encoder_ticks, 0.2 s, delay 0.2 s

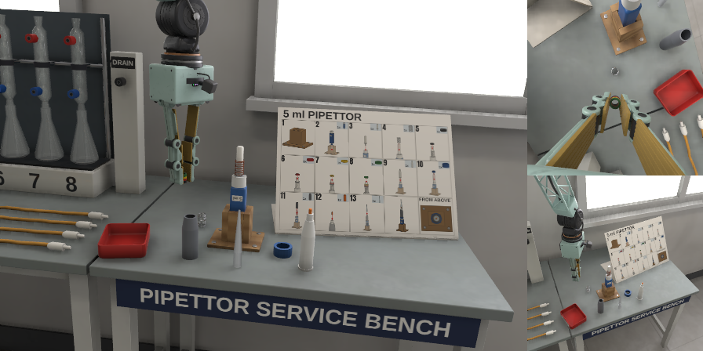R joints -48 47 107 -1 26 -101, 538 555 119, 0 -1 -100, -50 -86 1, 20. Torso joints 145. Base. Camera 834 -448 430, -10 95 -29, 99 12 5
1505,2586,3262,2037,2347,895,20,145,0,0,2048

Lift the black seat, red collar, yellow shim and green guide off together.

1471,2647,3275,2049,2269,918,13,145,0,0,2048
